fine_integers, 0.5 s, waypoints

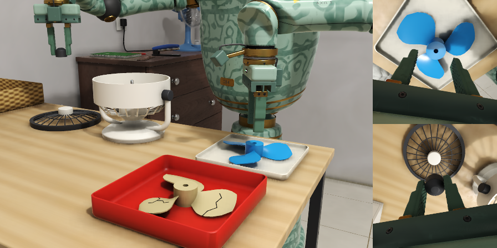R 585 -198 951, -1 0 -100, -84 55 0, 28. L 389 330 828, 1 0 -100, -62 -78 0, 54. Base. Camera 969 819 1031, -61 -75 -27, -78 63 0
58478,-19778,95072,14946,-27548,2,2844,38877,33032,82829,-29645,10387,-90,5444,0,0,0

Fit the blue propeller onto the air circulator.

58484,-19787,95060,14943,-27543,-2,1961,38677,32820,78529,-29646,10386,-86,5444,1,4,3
